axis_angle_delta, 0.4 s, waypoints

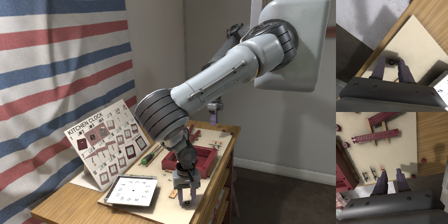R 325 -270 117, 0 0 -100, -3 -100 0, 26. L 281 266 36, 0 0 -100, 87 49 0, 36. Base. Camera -9 960 697, 41 -83 -37, -90 -42 -6

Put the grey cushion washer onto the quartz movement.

right position: 0.0 0.0 0.0
left position: 0.0 0.0 0.0; rotation: -0.02 1.00 -0.01 0.5; gripper: 0.0
